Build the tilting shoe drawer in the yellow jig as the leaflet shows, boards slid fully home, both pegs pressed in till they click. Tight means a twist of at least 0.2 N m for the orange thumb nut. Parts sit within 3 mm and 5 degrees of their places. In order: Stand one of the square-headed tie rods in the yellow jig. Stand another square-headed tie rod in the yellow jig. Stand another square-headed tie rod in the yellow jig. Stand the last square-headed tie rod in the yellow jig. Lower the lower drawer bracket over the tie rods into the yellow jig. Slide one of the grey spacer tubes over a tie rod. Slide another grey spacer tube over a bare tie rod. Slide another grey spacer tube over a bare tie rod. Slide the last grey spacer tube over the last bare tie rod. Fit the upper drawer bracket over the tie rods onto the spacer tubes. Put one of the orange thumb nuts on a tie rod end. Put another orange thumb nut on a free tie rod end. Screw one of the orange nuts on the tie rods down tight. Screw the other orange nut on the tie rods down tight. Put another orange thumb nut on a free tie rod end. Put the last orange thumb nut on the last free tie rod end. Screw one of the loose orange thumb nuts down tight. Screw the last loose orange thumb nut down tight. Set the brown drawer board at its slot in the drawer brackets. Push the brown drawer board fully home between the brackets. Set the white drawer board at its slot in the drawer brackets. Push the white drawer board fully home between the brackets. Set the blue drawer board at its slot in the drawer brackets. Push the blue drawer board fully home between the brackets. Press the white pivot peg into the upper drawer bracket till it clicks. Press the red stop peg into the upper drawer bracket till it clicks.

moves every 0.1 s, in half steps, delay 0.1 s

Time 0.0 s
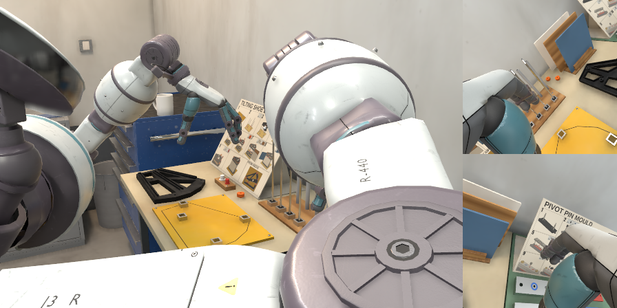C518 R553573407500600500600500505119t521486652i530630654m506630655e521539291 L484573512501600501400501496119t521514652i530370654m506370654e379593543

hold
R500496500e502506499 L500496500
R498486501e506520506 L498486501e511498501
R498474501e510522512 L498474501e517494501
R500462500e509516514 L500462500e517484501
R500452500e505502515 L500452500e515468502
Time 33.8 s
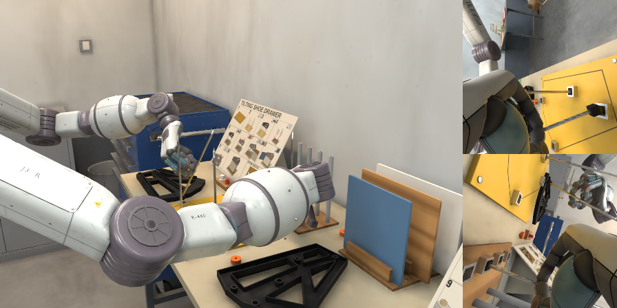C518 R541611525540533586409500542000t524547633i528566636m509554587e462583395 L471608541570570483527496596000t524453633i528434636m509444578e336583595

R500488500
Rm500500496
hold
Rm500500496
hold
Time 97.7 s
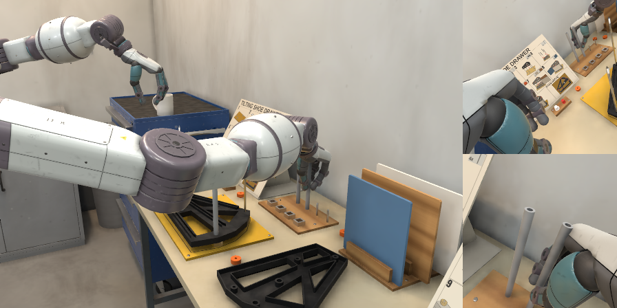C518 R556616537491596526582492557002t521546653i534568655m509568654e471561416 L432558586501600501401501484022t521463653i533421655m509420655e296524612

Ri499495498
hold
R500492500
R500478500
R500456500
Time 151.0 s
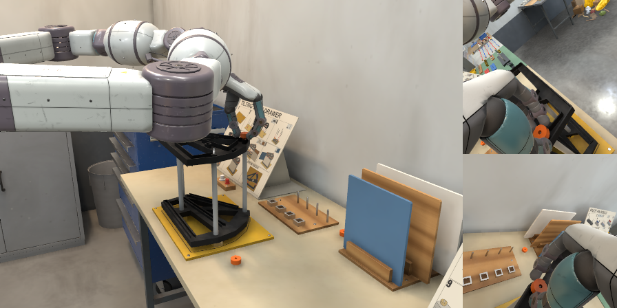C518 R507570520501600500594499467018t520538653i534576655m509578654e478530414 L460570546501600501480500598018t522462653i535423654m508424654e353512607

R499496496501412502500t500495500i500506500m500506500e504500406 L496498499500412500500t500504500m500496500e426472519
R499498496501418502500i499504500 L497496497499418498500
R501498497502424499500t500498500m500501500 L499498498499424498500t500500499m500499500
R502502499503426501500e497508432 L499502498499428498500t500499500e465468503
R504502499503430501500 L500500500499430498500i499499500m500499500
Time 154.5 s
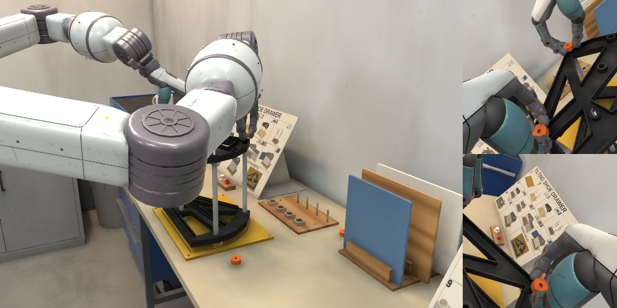C518 R507571519500600499540501592014t520541653i534575654m508575654e476545387 L460570545500600501401500488013t524458652i534424654m508425654e341497609

R499502503499572498500 L501500504498572501500t497480492m500510495
R499500503499570498500t504514496m500495498 L502500506497568499500t497480493i498510497
R499500503499570498500t504516495i498490497m500493498e506490544 L503498501496568499500t497479492i498511496e504538505
R501500502499572498500t504518494m500493497 L501498502496572501500t498477491i498512496m500512495e516558505
R499500503497574499500 L501500502498574501500
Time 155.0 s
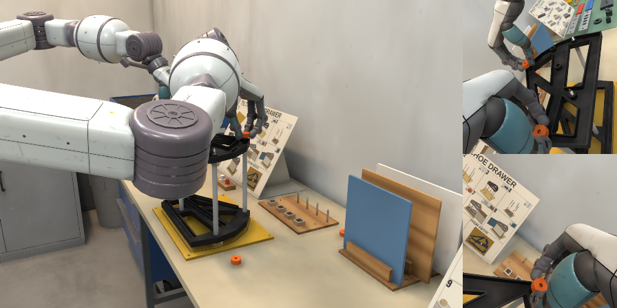C518 R507571519500600500586500551014t521541653i534575654m508576654e477543392 L460570545501600501412500548014t523459652i533424654m509425654e337503611

R499498503498576501500t504517495 L501500502498576501500t498475491i498513496
R499498503498582501500t504516495 L503498501500584500500
R501500502497590499500m500494498e494492596 L502500499501592502500e576524480
R499498503496582499500t502508498i499495499m500497499e497462585 L501500497499582503500t499487496i499506498m500507497
R501498502496560499500t499500500i500500501m500500501e502432554 L502498499499558503500t501500500i499500500m500501500
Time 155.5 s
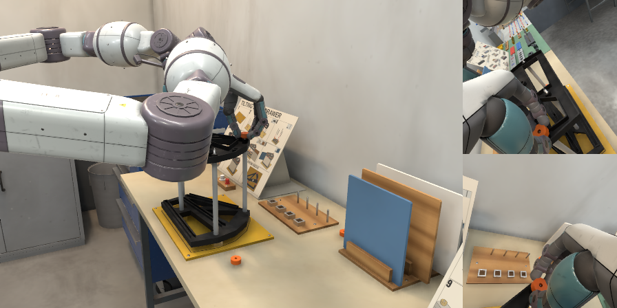C518 R507571519500600501599501485014t521541653i534576654m508576653e476543410 L460571546502600501463500593014t523459652i534424654m509425654e348514609

R499496498t500499500i500501500m500501500e506424519 Lt500501500i500499500m500499500
R499494496497496499500e507442489 L499496498501496502500i500499500
R499494496498464501500t501500499i500501499m500501499e508468460 L497494497501464502500t499500500m500499500
R499494498500432500500t501500500i500501500m500501500 L497494499501434502500t499500500i500499500m500499500
R499496496501414502500t500497500i500504500m500504500e507494410 L497494499500414500500t500502499i499497499m500497499e427474521
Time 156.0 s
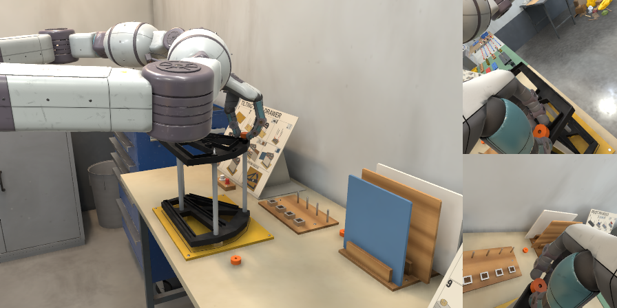C518 R507570520500600499595499469018t521539653i534577655m508577654e478530414 L461570546501600500478500597018t523461653i534422654m509423655e353514608

R499496496501412502500t500496500i500504500m500505500 L497496497499412498500t500502499i499497499m500497499
R501496496503420501500 L497496497499418498500t500502499
R501500497503424501500t500499500m500501500e498506425 L499500498499424498500t500501500i500500501
R502502499503426501500t500499500m500499500 L502500499499426498500
R502502499503428501500 L502500499499428498500m500499500
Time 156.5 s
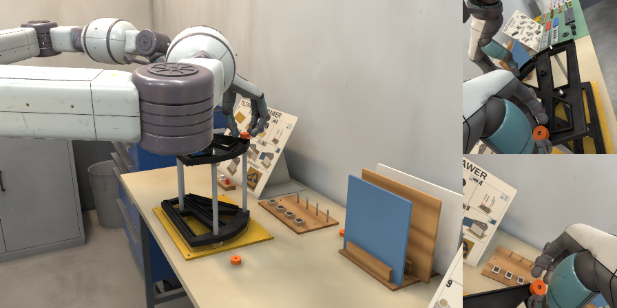C518 R507569519500600499595500532027t521535653i534582655m508582654e479529394 L460569545500600501424500565024t523464652i533419653m509419654e338508611

R501502497503428501500i499500500m501500501 L499500498500430500500t499501501i500499500m500499501
R501500497503428501500e495510464 L499500498502428499500
R501498497503424501500 L499498498502424499500t499502501
R502500499503422501500 L502498499501420497500
R504502499501420502500 L502500499502420499500
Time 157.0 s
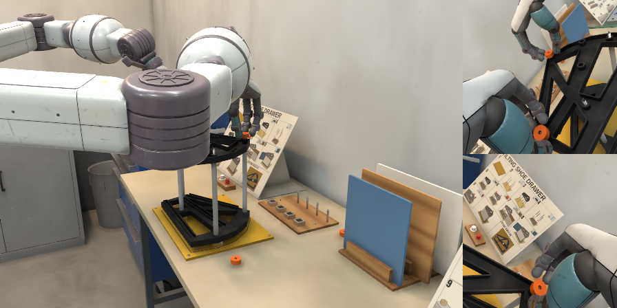C518 R507569519501600499553501585027t521535653i533582655m509582655e478531384 L460569545500600500400500503026t522465653i533419654m509418655e338503610

R504502501501418502500e502516518 L502500499502418499500
R504500501501416502500 L502500499502418499500
R504502499501414502500 L502500499503414501500e587480469
R501500502501410502500e500538580 L504500499503410501500e598474459
R501502502501410502500i500498500m500498500e496554600 L504502499503410501500t499498500i500501500m500502500
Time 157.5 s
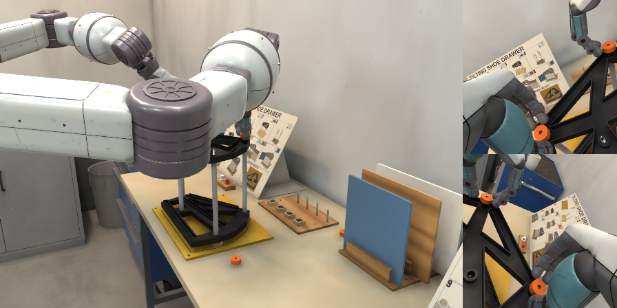C518 R508570518501600499485501599027t521535653i533582655m509582655e478535389 L460569545501600499422500437027t522466653i533418654m509418655e352500606

R501506502499428503500t500503501i500495500m500494500 L501504497503428501500t499495500i500504500m500505500
R501508502498456501500i500495500 L500506500503454501500m500505500
R500502500498490501500t500504501i500495500m500496500 L500502500503488501500t500496500i500504500m500504500
R496500499498518501500t500501500i500499500 L497500499503518501500t501495499m500503499e487494506
R497500497498554501500t501513496i499494498m499494497 L496500499501554502500t502484495i499506498m499507497
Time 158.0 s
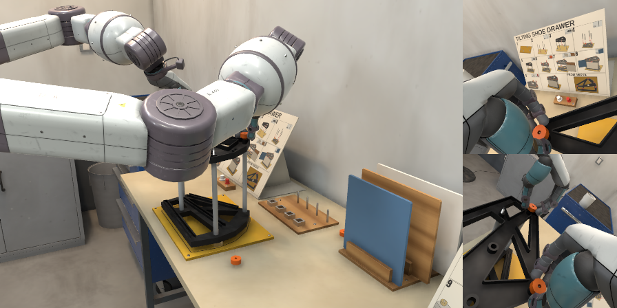C518 R508571519500600500440500580020t521537654i533577655m509577655e477542405 L461570545501600500462500408019t521462653i534422654m509423655e368498599

R497500499500580500500t503524492i498489496m499489495 L498500501500582500500t503474491i498511496m499512494e416510541
R497502499500594500500t503524492i498489496m499489495 L497500503500594500500t503471489i498514495m499514493
R496500501501592497500i498488496m499489496 L497498503499594498500t502471489i498515495m500515494e403520539
R498500501501590497500e494510454 L497498503497590499500e411510530
R498500501502586499500 L499498503497586499500e424504524
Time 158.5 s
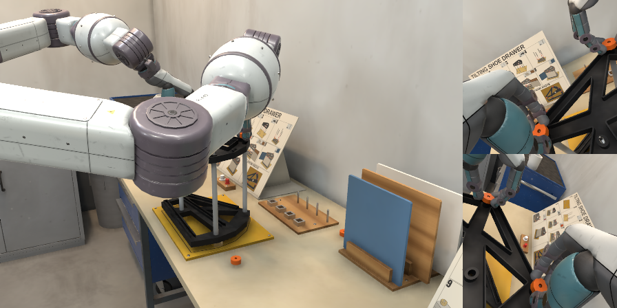C518 R508571518500600498491502600014t520540653i533575654m509574654e477543390 L460570545500600501418500442013t523458652i534424654m508425654e350501607

R498500501502582499500t504520493i499489496m500491496 L501500502497582499500t500474490i498513495m499513494
R500498500501578497500t503518494i499491497m500493497 L501500502497578499500t499478492i498511496m499511495e454514514
R500500500501574497500t503517495 L501500502496574499500t498482493i498509497m499509496
R499500503499572498500t503516495 L501498502496572499500t498483494
R501500502499572498500i498492498 L501498502497572499500i498508498m500508497e495514504
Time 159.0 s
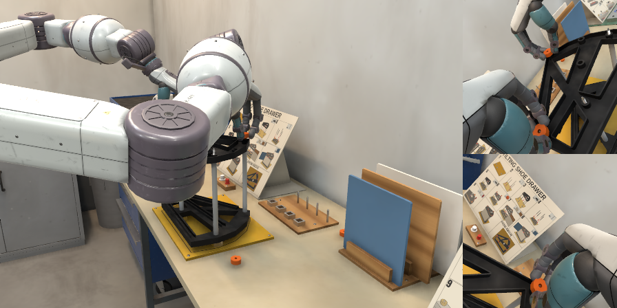C518 R507571519500600500563500578014t520540653i534575654m509574654e476543387 L460570545500600502401500516013t523458653i534424654m509425654e337503610

R501500502499572498500t503515496m500494498 L501498502497572499500t499482494m500509496e507526502
R501500502497574499500 L503498501498572501500t499481494i498509497e523552501
R499498503497574499500t503514496 L503500501498574501500
R499500504497578499500t503512497i499493498m500495498 L501500502498578501500t498482494
R499502503497584499500t503510497i499494498m500496498 L501500502499586503500
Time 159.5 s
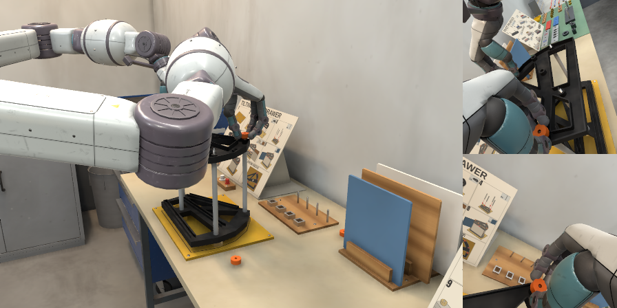C518 R507570519500600500597500526015t520540653i534575655m509574654e477542399 L460570545501600501428500570014t523459653i533424654m509425654e340511611

R499500503498592501500t503509497i499495498e497490597 L502498499499590503500t498484495i499507498m500507497
R501500502498578501500t501504499i499498499m500498499e501458575 L504498499499578503500t499493498i500503499m500503499e573518479
R503498501497554499500t500501500i500501500m500500501e504432547 L502498499499554503500t501500500i500499500m500501500
R499496498497528499500t499500500m500501500e505440522 L500498500501528502500t500501500m500499500
Ri500501500m500501500
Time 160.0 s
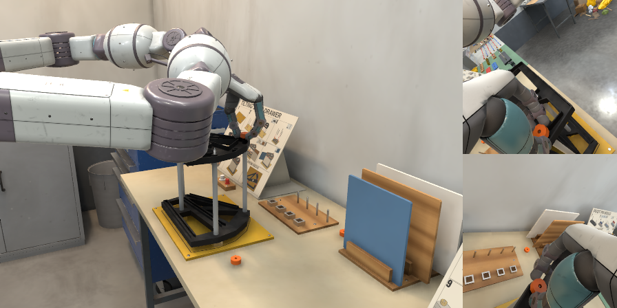C518 R508571520500600501593500462017t520538653i534576654m509575654e477536416 L461571546501600500485500599016t523460653i534423654m509424655e354517607

Rt501500500i500501500m500501500 Lt499501500i499500500
Rt501498500i500502500m500502500 L502498499500500500500t500502500i500498500m500498500
Rt501495500i500506500m500506500 L502500499t500504500i500496500m500496500
Rt501495500m500507500 Li500496500m500496500
Rt501498500i500503500m500504500 Li500498500m500497500
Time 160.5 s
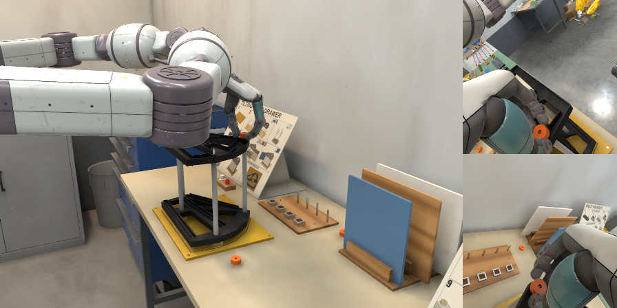C518 R507570519500600500591500458021t520537653i534578655m509577654e477533417 L460571546501600500490500599020t523462653i533421654m509422654e356518607

R500498500500496500500 L498498501500496500500t499501500
R500494500500486500500e503478484 L500496500500486500500
R502494499500466500500 L500494500500466500500t499501500
R499492498500438500500e508478432 L499496498500436500500e443482518
R499500496500414500500e507492410 L497498499500414500500
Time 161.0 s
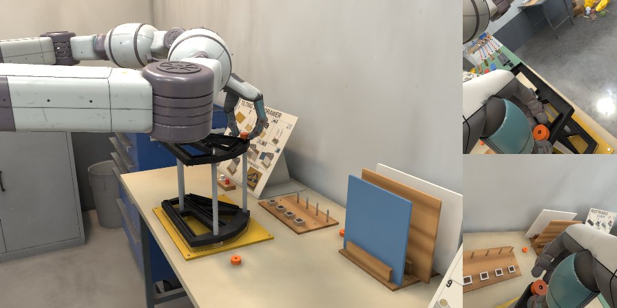C518 R508570520500600500595500468028t521534653i534582654m509582654e478530414 L461570546501600500480500598026t522465653i534418654m509418654e353517608

R499496496500410500500 L497496497499410498500
R499498496503418501500 L497496497499418498500
R501500497503424501500e499508423 L499500498499424498500
R502502499503426501500 L502502499499426498500
R502502499501426502500 L502500499499426498500e481468500
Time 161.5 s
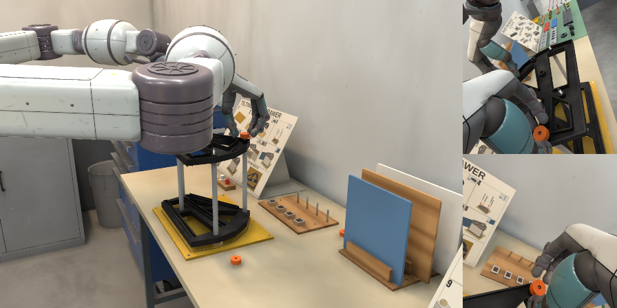C518 R507569519501600499593500536028t521534653i534582654m509582654e479529395 L460569545500600500421500561027t522466653i534418654m509418654e338511611

R499500498503426503500 L499498498501428497500e491480499
R501500497503426501500 L499498498502426499500
R503500497503424501500 L499502498502424499500
R502502499501420502500 L502502499502420499500
R504502499501420504500 L502500499502418499500
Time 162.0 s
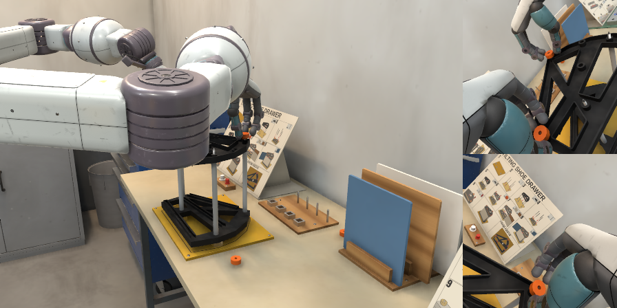C518 R507569519501600498553501585028t521534653i534582654m509582654e478531384 L460569545500600500400500503027t522466653i534418654m509418654e338507611

R504500499501418504500e501516516 L501500497502416499500e565484482
R504500499503416501500 L501500497502416499500
R503500501501412502500 L502500499503412501500e589478468
R501502502501408502500e501540584 L504500499503408501500
R501502504501410502500t500502500i500498500m500498500e496552602 L504502499503410501500t500499500i500501500m500502500
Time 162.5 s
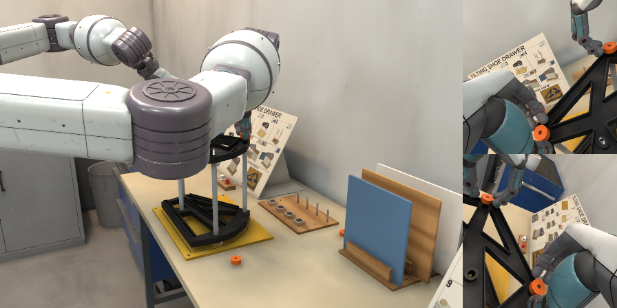C518 R508570518501600499484501599028t521534653i534582654m509582654e478536390 L460569544501600499423500436027t522466653i534418654m509418654e353504606

R501508502499430503500t500505500i500495500m500495500 L502506499503432501500t500496500i500504500m500505500
R501506502499458503500 L501504502503460503500
R497502499498492501500t500504500i500495500m500495500 L498502501503492503500t500496500i500504500m500504500
R496500499497522499500t500499500i499500500m500499500 L497500497503522501500t500501500i500499500m501500500
R497500497497558499500t501512497i499494498m500495498 L497500499500558500500t501489497i499504499m500505498e443498526
